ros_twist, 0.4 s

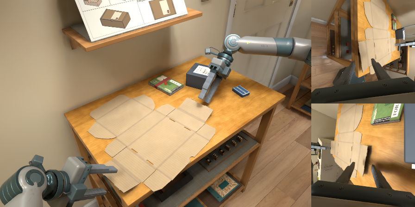R 621 -273 52, 0 70 -72, 0 -72 -70, 64. L 621 265 52, 0 -70 -71, 0 -71 70, 64. Base. Camera 224 455 668, 54 -57 -62, -74 -67 -3

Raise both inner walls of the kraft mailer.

right_twist: {linear: {x: -0.002, y: 0.000, z: 0.001}, angular: {x: 0.00, y: 0.00, z: 0.00}}
right_gripper: {position: 0.064}
left_twist: {linear: {x: 0.000, y: -0.001, z: 0.000}, angular: {x: 0.00, y: 0.00, z: 0.00}}
left_gripper: {position: 0.064}
cmd_vel: {linear: {x: 0.000, y: 0.000}, angular: {z: 0.000}}
